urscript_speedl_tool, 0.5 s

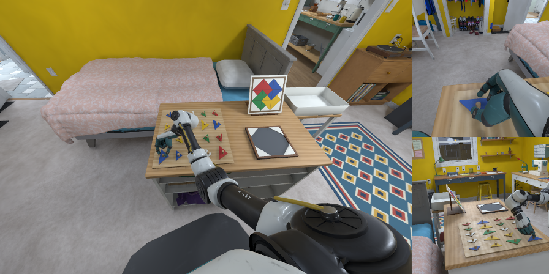R -206 593 396, -18 83 -53, -94 0 33, 12, tips 15 28 124, 16 66 125, 6 44 74, -9 40 66, -21 39 60. Base. Camera 636, 2 76 65, 100 -3 0

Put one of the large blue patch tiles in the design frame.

speedl(in_tool([-0.007, -0.001, 0.011, 0.00, 0.00, 0.00]), a=5)
rq_move(245)
set_thumb([0.001, 0.012, -0.001])
set_index([0.000, -0.013, 0.000])
set_middle([0.000, 0.000, 0.000])
set_ring([0.000, 0.000, 0.000])
set_little([0.000, 0.000, 0.000])
set_base([0.000, 0.000, 0.000])
